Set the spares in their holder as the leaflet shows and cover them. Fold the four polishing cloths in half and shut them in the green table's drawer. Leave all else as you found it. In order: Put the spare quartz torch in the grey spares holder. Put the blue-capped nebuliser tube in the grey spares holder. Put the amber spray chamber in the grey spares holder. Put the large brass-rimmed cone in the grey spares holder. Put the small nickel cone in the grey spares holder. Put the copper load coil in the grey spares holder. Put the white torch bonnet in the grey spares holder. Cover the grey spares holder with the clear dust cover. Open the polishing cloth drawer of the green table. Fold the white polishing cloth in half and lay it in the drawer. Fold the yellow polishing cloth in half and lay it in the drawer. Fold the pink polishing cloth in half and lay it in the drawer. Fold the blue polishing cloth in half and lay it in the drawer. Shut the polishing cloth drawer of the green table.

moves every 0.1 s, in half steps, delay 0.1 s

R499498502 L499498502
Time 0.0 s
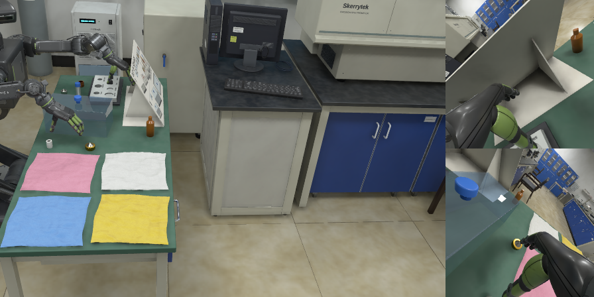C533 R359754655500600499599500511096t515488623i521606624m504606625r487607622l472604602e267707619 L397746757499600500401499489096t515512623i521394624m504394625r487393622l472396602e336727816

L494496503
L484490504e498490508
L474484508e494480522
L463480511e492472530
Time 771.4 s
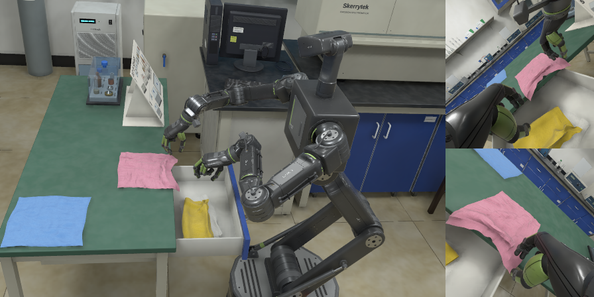C533 R473762647508600501402508481027t515526624i524568626m507568625r490540566l478539559e538726712 L507758596476597501597524495040t515481624i524426625m506426625r490459566l478461560e547721517

R521496503496498519500 L496504502500500516500
R524496502495498520500t500498500i500502500m500502500 L498504503503500515500
R529496503494498522500 L499506502503502515500e505506499
R530496504494498522500t500498500i500502500m500502500 L497506501501502514500t500501500
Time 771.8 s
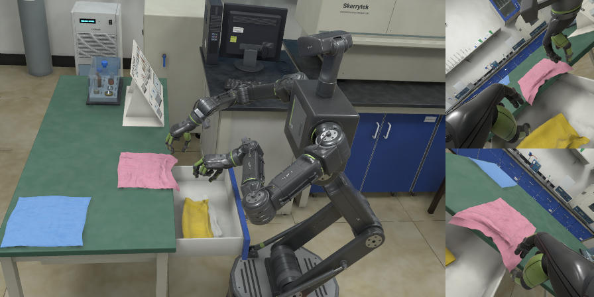C533 R477761647493600498402493479031t515524624i524570626m507570625r490540566l478539559e545728718 L505760597465594502593535495040t515481624i524425625m506425625r490459566l478461560e549724518

R530496504494498522500 L497504501501502514500
R530498501494498522500t500498500i500502500m500502500 L499504502501500514500
R530498501496496523500 L497506501502500513500
R529498503496496523500t500498500i500502500m500502500 L497506501502502513500m500499500
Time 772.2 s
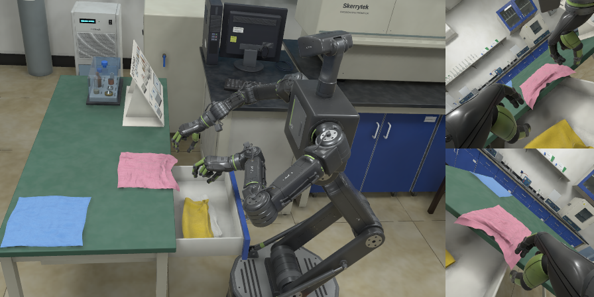C533 R482761648476597494405476478035t515522624i524572626m507572625r490540566l478539559e553729724 L504761598455589503589545494041t515481624i524425625m506425625r490459566l478461560e550726517

R526500503494498522500 L497506501501502514500
R524500502494498522500t500498500 L497506501501500514500t500501500i500499500
R520500502494498522500i500501500e532500516 L496506502501500514500
R518500501495496520500t500498500m500501500e530500515 L495506501501502514500
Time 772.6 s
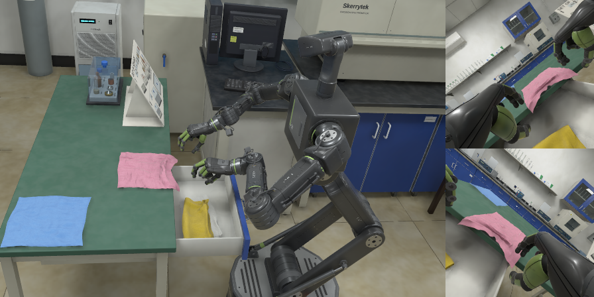C533 R487761649460591489412459478038t515520624i524574626m507574625r490540566l478539559e562731729 L503763598446584504584554493042t515482624i524425625m506424625r490459566l478461560e551729517

R515504502495496520500e533508510 L495508501503502515500
R515506502494498522500i500501500m500501500e535512507 L495510501503500515500m500499500
R515508502494498522500 L495510501501500514500
R513510501495498520500t500499500i500501500m500501500 L495508501501502514500
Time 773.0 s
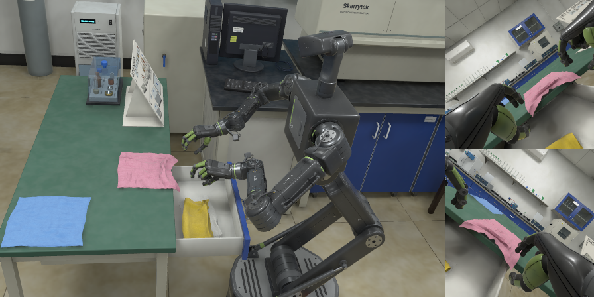C533 R489761649446583485420444478041t515519624i524575626m507575625r490540566l478539559e569732731 L501764599437577506577563493043t515482624i524424625m506424625r490459566l478461560e553731518

R511512502495498520500 L495510501503502515500
R511512502494496522500t501499500i500501500m500501500 L493510500503500515500t500501500i500499500
R511512502493496519500 L493508500501500514500
R509512501495498516500 L496508500500500512500e499506506
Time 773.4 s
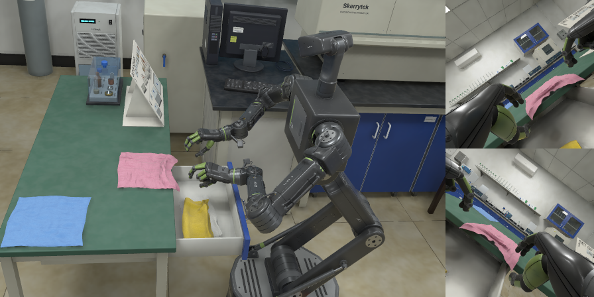C533 R491764649434573480430431479043t515518624i524576626m507576625r490540566l478539559e577736731 L499767599429570507570572493044t515482624i524424625m506423625r490459566l478461560e554734519

R504508500497498512500t500499500 L496506500502500508500e497502505
R503506499497498510500 L497502498501500505500
R503502499 L499502497500502504500
hold
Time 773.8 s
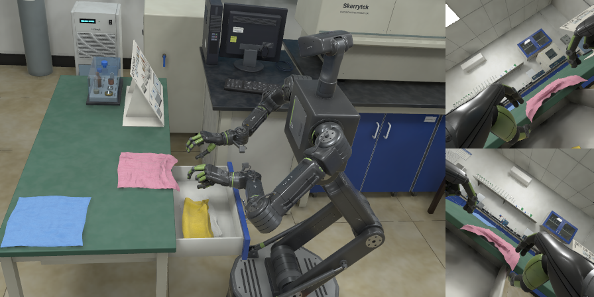C533 R492766650428565476438424480044t515517624i524576626m507576625r490540566l478539559e581739730 L497768600424565507564576494045t515483624i524423625m506423625r490459566l478461560e554735520

L503498499500500500500
hold
hold
L501498498
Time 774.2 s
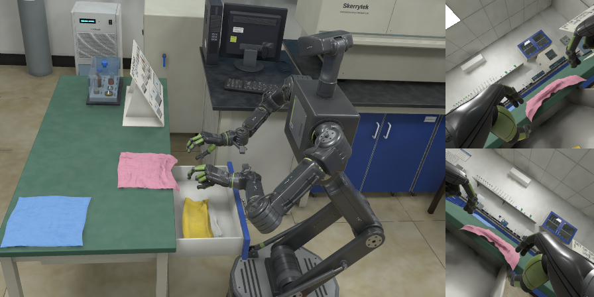C533 R492766650428565476438424480044t515517624i524576626m507576625r490540566l478539559e582739730 L497768600424564508564577493045t515483624i524423625m506423625r490459566l478461560e554735520

Rt500499500i500501500m500501500 Lt500501500i500499500m500499500
R498500499 L498502499
R497502498t500498500i500503500m500503500 L497506498t500502500i500498500m500498500
R492506498t500498500 L494510499
R488510497t500496500i500504500m500503500 L489514498t500504500i500497500m500497500
R483510497501500503500t500497500 L485516498m500497500
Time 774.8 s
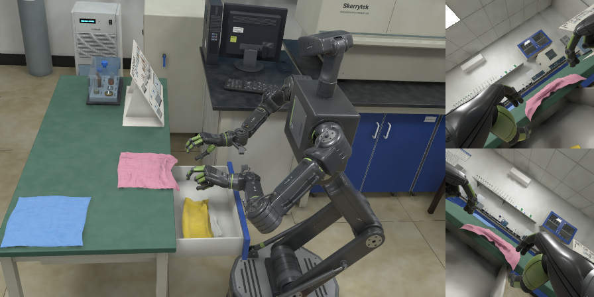C533 R491767650428565476438424480048t515515624i524579626m507579626r490540566l478539559e581740729 L496770600424564508564577493048t515485624i524421625m506422625r490459566l478461560e554736521

R481510496t500496500i500504500m500504500 L482516499t500504500i500496500m500496500
R481510496 L481514501
R480508498t500497500m500503500 L482514499t500503500i500497500m500497500
R479506497i500501500 L480510498
